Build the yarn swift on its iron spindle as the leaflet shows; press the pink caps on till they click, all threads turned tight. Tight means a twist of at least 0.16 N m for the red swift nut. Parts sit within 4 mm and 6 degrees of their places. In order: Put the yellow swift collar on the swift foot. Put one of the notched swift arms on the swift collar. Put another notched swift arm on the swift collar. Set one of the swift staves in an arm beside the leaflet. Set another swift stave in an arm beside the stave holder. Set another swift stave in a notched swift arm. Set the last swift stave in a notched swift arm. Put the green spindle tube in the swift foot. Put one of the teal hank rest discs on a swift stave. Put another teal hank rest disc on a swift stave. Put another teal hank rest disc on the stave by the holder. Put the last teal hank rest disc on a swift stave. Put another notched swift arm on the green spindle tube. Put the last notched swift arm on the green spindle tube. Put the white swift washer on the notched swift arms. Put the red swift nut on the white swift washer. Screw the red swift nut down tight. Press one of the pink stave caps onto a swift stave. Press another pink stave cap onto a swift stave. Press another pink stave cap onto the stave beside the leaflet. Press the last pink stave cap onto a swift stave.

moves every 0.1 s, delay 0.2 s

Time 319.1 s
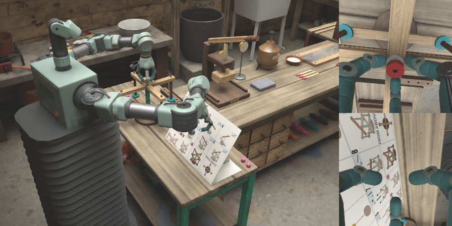C534 R530738572500600499401500511042t500471633i525514633m475515633e511672504 L468732681500600500402500521035t500526646i522488647m478487646e401686700

hold
hold
L499498500500504500500t500497500i496502500m503502500
L499498500500509500500t500496500i495502500m504502500
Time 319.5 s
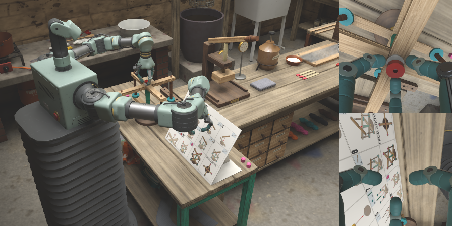C534 R530738572500600499401500511042t500471633i525514633m475515633e511672504 L467732681500600500400500510035t500526646i522488647m478487646e401686700

L499498500500518500500t500496500i495502500m504502500
L498499500500527500500t500496500i495502500m504502500
L498499500500540500500t500496500i495503500m504502500
L498499500500552500500t500501500i499501499m504503500
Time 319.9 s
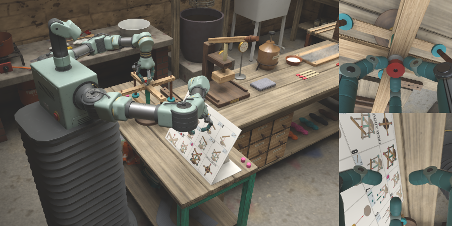C534 R530738572500600499401500511042t500471633i525514633m475515633e511672504 L468732681500600500404500528026t500521646i517490647m482489646e401685701

L498499500500560500500t500495498i492506496m507504497
L498499500500563500500t500483492i479515486m521512487
L498499500500564500500t500473485i468521474m532518475
L498498500500564500500t500472482i466522470m533519472e499490500
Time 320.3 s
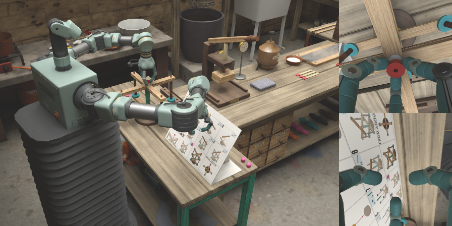C534 R530738572500600499401500511042t500471633i525514633m475515633e511672504 L468732681500600500442500582021t500519646i515489647m484491646e400680701

L498498501500564500500t500473483i467522471m533519473
L498498501500564500500t500475485i470522475m530517476
L498498501500564500500t500480489i476520481m526515482
L498498500500564500500t500478487i473522478m529517479
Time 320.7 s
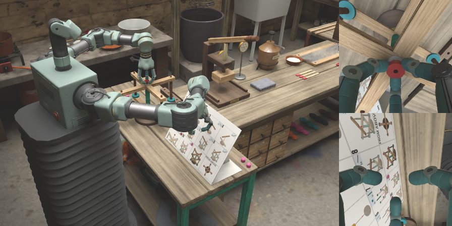C534 R530738572500600499401500511042t500471633i525514633m475515633e511671504 L468733681500600500516500599019t500518645i513488646m485491645e400676701

L498498501500564500500t500475485i470523474m531518475
L499498501500564500500t500473483i469524472m533519473
L499497501500564500500
L499498501500564500500t500473484
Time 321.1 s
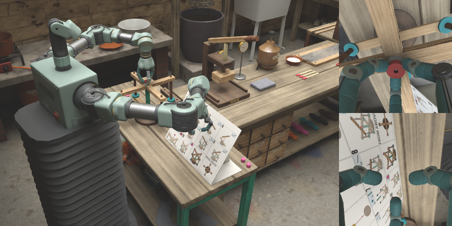C534 R530738572500600499401500511042t500471633i525514633m475515633e511671504 L467733681500600500581500559019t500518645i513489646m485491645e399671701

L499498500500565500500
L499498500500565500500
L499497500500564500500
L499498500500564500500t500475486i471523476m530517477
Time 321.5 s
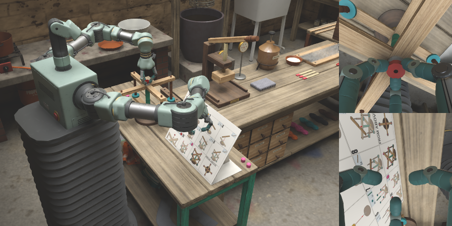C534 R530738572500600499401500511042t500471633i525514633m475515633e511671504 L467733681500600500599500485019t500518645i513489646m485491645e400667700

L499498500500564500500t500480489i476520481m525514482
L499498500499564500500t500481490i478519483m524513484
L499498500499564500500t500478488i475521480m527515481
L499498500500564500500t500481490i478519483m524513484
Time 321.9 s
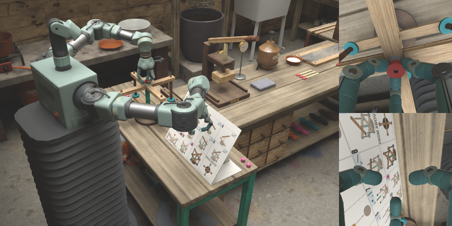C534 R530738572500600499401500511042t500471633i525514633m475515633e511671504 L467733681500600500560501420020t500518645i513489646m485491646e400664700

L499498500500565500500
L499498499500565500500i478519483
L498498499500564500500t500478488i475521480m527515481
L498498499500564500500
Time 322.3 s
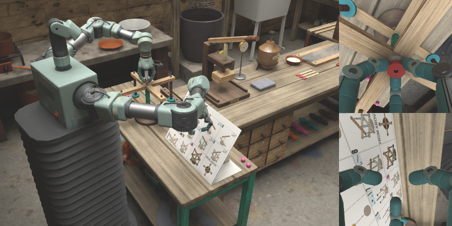C534 R530738572500600499401500511042t500471633i525514633m475515633e511671504 L467733681500600500486500401020t500519645i514489646m485491646e400661699

L498498499500564500500t500475485i472522476m530517477e501499499
L498498499500561500500
L498498499500543500500t500474484i470523474m531518475
Lt500473484i469524473m532519474
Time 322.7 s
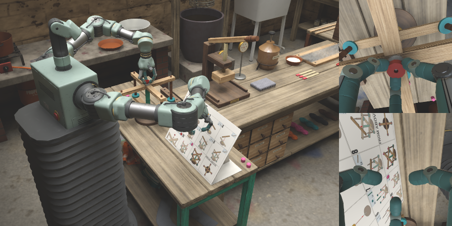C534 R530738572500600499401500511042t500471633i525514633m475515633e511671504 L468733681500600500421500438020t500519645i514489646m485491645e400659699

L498497500500507500500
hold
hold
L498498500500496500500t500479488i475518481m525515482
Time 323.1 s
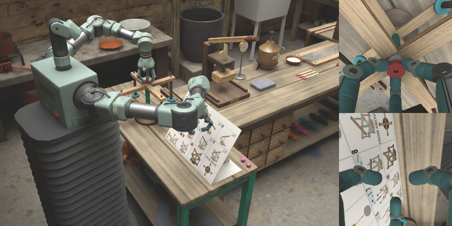C534 R530738572500600499401500511042t500471633i525514633m475515633e511671504 L468733681500600500411500455019t500519645i514489646m485491645e400659698

L498498500500491500500t500492497i491507495m509506495
L498498499500482500500t500501500i501500500m499500500
L498498499500473500500t500502500i501499500m498499500
L498498499500460500500t500503500i502499500m498499500
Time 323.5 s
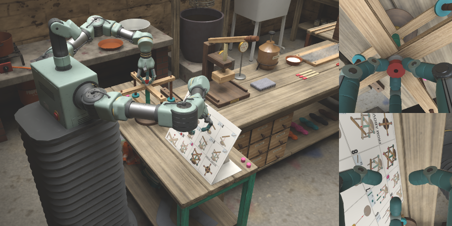C534 R530738572500600499401500511042t500471633i525514633m475515633e511671504 L468733681500600500416500446022t500520646i515489646m484491646e400659698

L498499500500448499500t500503500i502499500m498500500
L498499500500440499500
L498499500500437500500t500500499m499500499
L498499500500436500500t500499500i502499500m498499500
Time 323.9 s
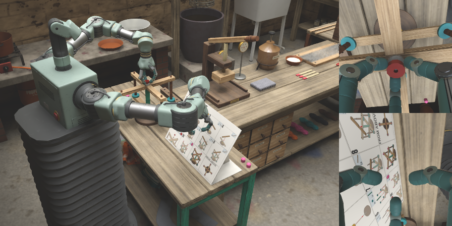C534 R530738572500600499401500511042t500471633i525514633m475515633e511671504 L468733681500600500458500409028t500523646i517488646m481489646e400661699

L498499500500436500500t500500501i502499500m498499500
L498499500500436500500t500501501i503499500
L498499500500436499500t500502500i503500500m498499500
L499498500500436499500t500502500
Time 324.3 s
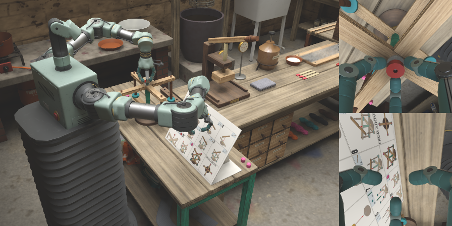C534 R530738572500600499401500511042t500471633i525514633m475515633e511671504 L467733681500600500533500406031t500523646i520487647m480488646e400663699

L498499500500436500500
L498499500500436500500m499499501
L498499500500436500500
L499498500500436500500
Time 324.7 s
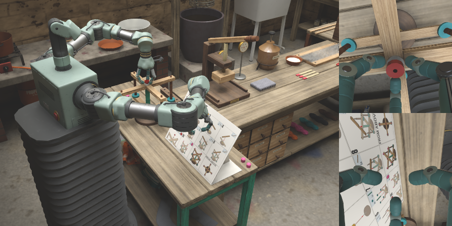C534 R530738572500600499401500511042t500471633i525514633m475515633e511671504 L467733681500600500590500456034t500525646i522487647m478487646e400666700

L498499500500436500500e502515501
L498499500500436500500
L498499500500436500500
L499499500500436500500
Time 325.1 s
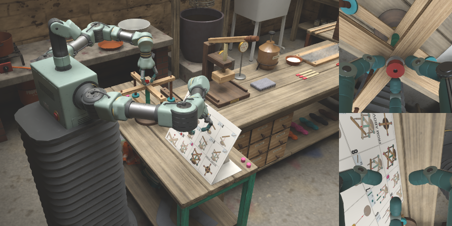C534 R530738572500600499401500511042t500471633i525514633m475515633e511671504 L467732681500600500595500532035t500525646i522487647m478487647e399670701

L499499500500436500500
L499499500501436500500
L498499500500436500500
L498499499500436500500
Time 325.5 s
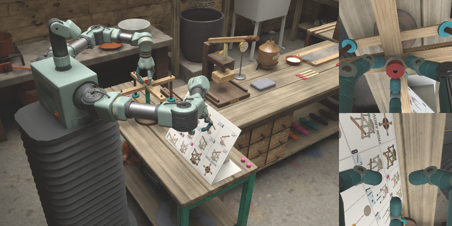C534 R530738572500600499401500511042t500471633i525514633m475515633e511671504 L468732681500600500545500589035t500525646i522487647m478487647e399674701

L498499500500436500500
L499499500500436500500
L499499500500436500500
L498499500500436500500
